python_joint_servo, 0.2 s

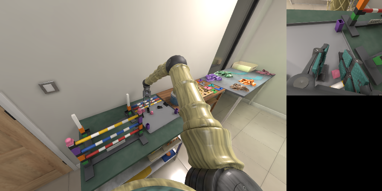R joints 113 31 11 66 -12 -90 18, 739 -449 112, -61 35 -71, 49 87 1, 38. Torso joints 679. Base. Camera 127 -46 745, 71 -41 -57, -51 -86 0
arm.servo_j([1.975, 0.534, 0.184, 1.158, -0.201, -1.575, 0.315])
arm.gripper.move(0.038)
torso.move(0.679)
base.move(0.000, 0.000, 0.000)

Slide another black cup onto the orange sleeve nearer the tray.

arm.servo_j([1.898, 0.515, 0.189, 1.036, -0.236, -1.643, 0.227])
